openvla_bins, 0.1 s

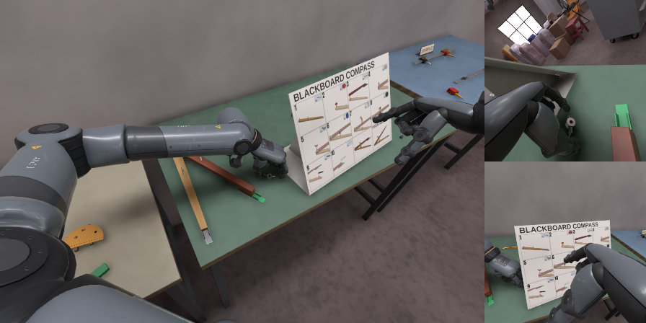R 315 -50 479, -50 53 68, 8 -75 65, 70, tips 17 -13 122, 29 105 124, 6 44 75, -13 40 67. L 89 36 706, 4 60 80, -100 3 3, 34, tips 17 -11 123, 26 -78 126, 6 -44 72, -13 -40 64. Base. Head 19 49. Camera 570, 0 -66 -75

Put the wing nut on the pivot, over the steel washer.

128 128 128 128 128 128 187 128 128 128 128 128 128 128 128 128 128 128 128 128 128 128 127 128 128 99 128 128 128 128 128 128 128 128 128 128 128 128 128 128 128 128 128
